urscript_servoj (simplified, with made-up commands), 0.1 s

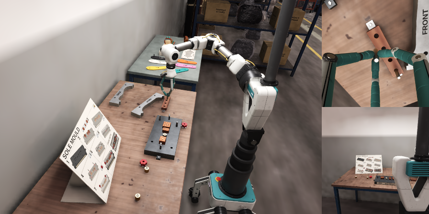R joints 123 61 -119 100 -78 84 -77, 513 -300 108, 0 0 -100, 38 -92 0, 6, tips 0 -9 199, 9 6 199, -8 5 199. Torso joints 282. Base. Camera 527 1079 900, 2 -84 -55, -100 -6 7
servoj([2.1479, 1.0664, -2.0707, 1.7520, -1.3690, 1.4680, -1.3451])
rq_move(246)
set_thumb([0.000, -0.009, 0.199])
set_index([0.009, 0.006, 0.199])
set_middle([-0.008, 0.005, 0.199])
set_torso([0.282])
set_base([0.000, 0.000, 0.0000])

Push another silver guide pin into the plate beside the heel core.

servoj([2.1381, 0.9188, -2.0352, 1.8015, -1.3187, 1.4393, -1.1540])
rq_move(255)
set_thumb([0.000, 0.000, 0.196])
set_index([-0.003, -0.001, 0.194])
set_middle([0.004, -0.002, 0.194])
set_torso([0.284])
set_base([0.000, 0.000, -0.0002])
